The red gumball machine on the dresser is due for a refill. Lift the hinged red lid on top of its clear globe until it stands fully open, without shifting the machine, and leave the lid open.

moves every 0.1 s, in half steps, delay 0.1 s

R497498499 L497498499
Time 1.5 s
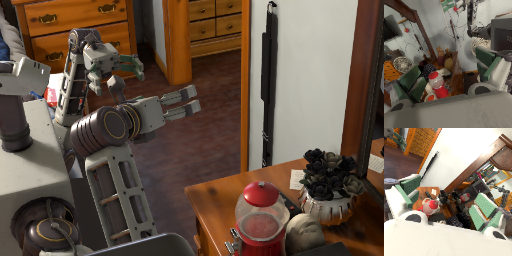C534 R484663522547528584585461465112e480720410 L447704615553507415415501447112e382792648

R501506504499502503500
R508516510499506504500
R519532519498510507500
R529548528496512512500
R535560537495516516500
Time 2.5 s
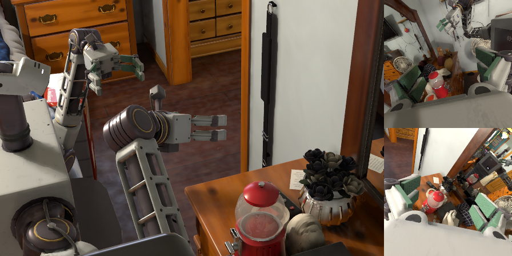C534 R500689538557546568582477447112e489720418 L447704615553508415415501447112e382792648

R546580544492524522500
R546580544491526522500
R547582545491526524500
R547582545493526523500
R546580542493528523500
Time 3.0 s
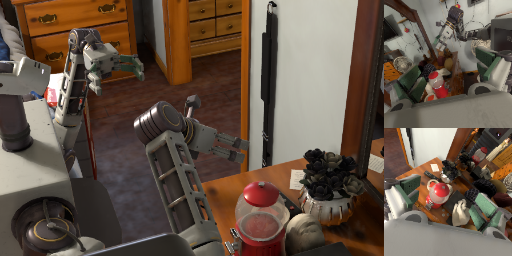C534 R513712550559563551571489431112e500723435 L447704615553508415415501447112e382792648

R545578540491528524500
R542576538492528526500
R539574535492528526500
R536568532491526524500
R532562527491526524500
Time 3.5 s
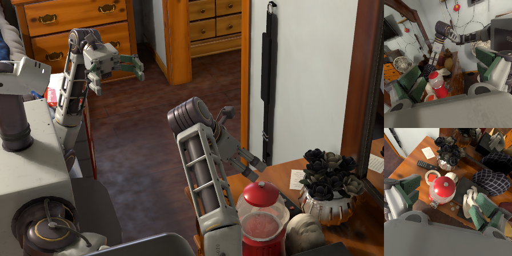C534 R526735562552581529551498414112e508730455 L447704615553507415415501447112e382792648

R529556522493526523500
R528552520494524521500e509494539
R524548515495518516500e506486525
R520542510496514512500e504496518
R515534506498508507500e501512515 L497496497
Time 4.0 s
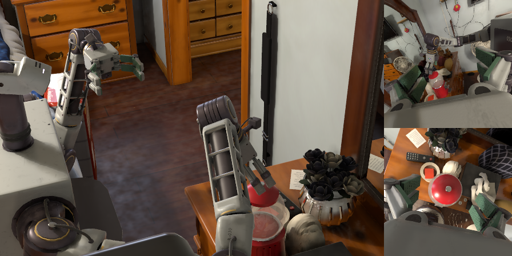C534 R533748568541590515535500406112e509730463 L447704615553507415415501447112e382792648

R509522503e499512504
R504510501
hold
hold
hold
hold
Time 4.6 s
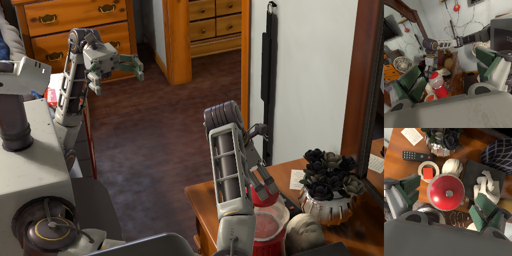C534 R535753569540591514533500406112e509731465 L447704615553507415415501447112e382792648

R499496496
R498494494
hold
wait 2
R503510497
R509522495500500500492
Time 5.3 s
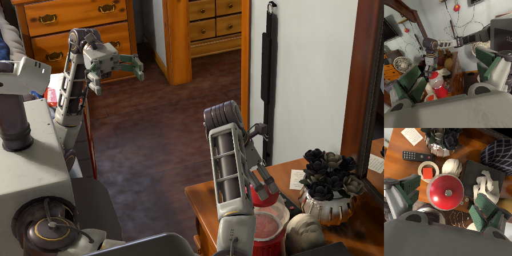C534 R535752568540591514533500406112e509731465 L447704615553507415415501447112e382792648

R514530497
R515530499500500500486
R509524501
R504516501
R502506499
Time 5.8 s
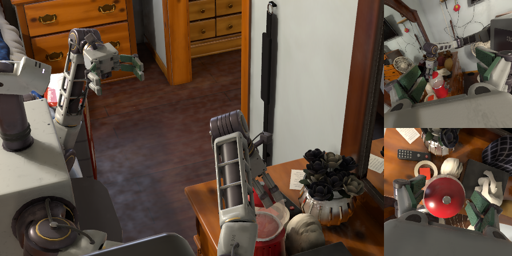C534 R538760569540591513533499406097e509734464 L447704615553507415415501447112e382792648

hold
hold
R499496498502500499491
hold
hold
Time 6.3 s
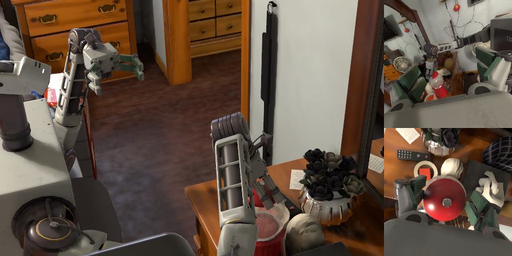C534 R539761569540591514533500406092e509734464 L447704615553507415415501447112e382792648

R498498494
R498496494
R501490496
R505480496
R512470498
R518466502
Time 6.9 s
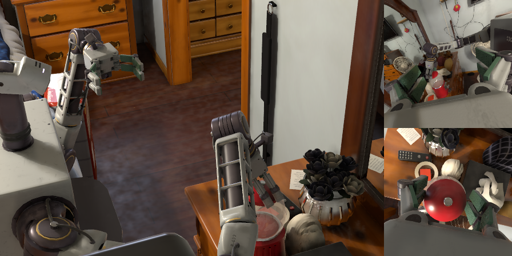C534 R539759569540591514533500406091e509733465 L447704615553507415415501447112e382792648

R525468504
R529472505
R531480504501500497500
R534484506
R534492508
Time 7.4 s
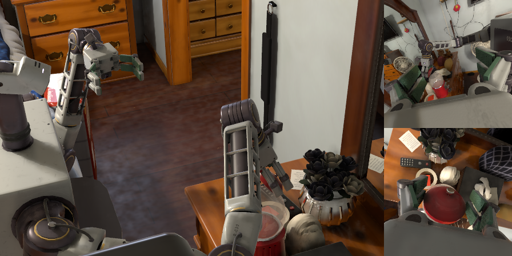C534 R545752572540591514533500406092e510730468 L447704615553507415415501447112e382792648

R534498508501502496500
R532502506
R527506504
R520506502
R513506500
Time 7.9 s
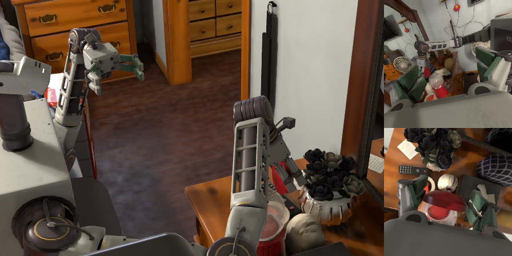C534 R554753575542590514533500405092e510729472 L447704615553507415415501447112e382792648

hold
hold
hold
R499498496500500500510
hold
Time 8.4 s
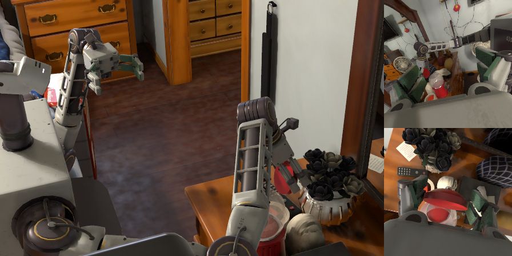C534 R556753575542590514533500405091e510730472 L447704615553507415415501447112e382792648

R499498496
hold
R495490497502500499511
R488476496
R475458489500500500500
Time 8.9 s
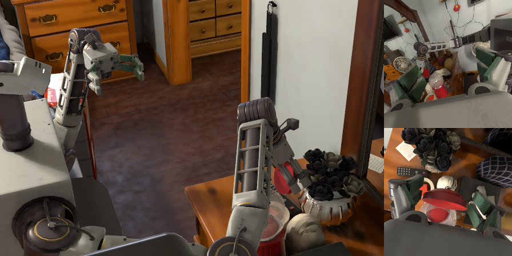C534 R555753575542590515533500405111e510729472 L447704615553507415415501447112e382792648

R465442484
R454430482499500503500
R442420479
R435424477499500503500e503448489
R437432477499500503500e497426480
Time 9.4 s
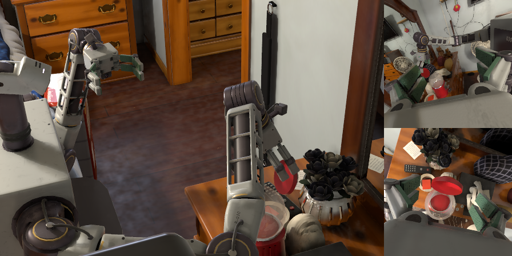C534 R546738571541590514533500405112e511724470 L447704615553507415415501447112e382792648

R446446478e495430479
R458464482499500503500e494448481
R475478489e494460489
R490490495
R497496497
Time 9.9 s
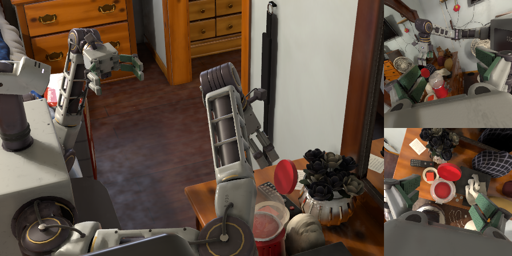C534 R533726567540590514533500405112e509708464 L447704615553507415415501447112e382792648

hold
hold
hold
hold
hold
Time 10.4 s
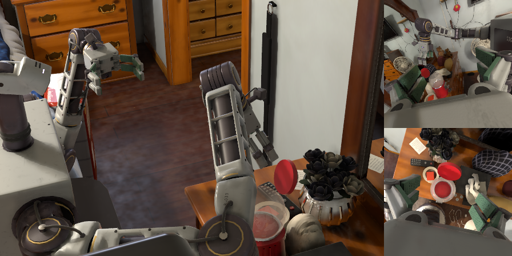C534 R533726567540591514533500405112e509708464 L447704615553507415415501447112e382792648

hold
hold
hold
hold
hold
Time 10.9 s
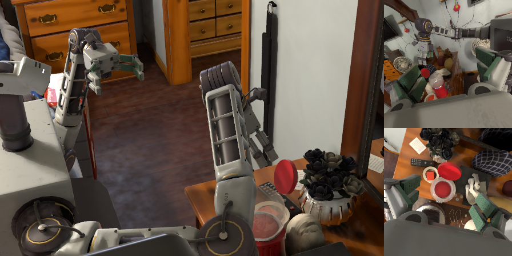C534 R533726567540591514533500405112e509708464 L447704615553507415415501447112e382792648

done
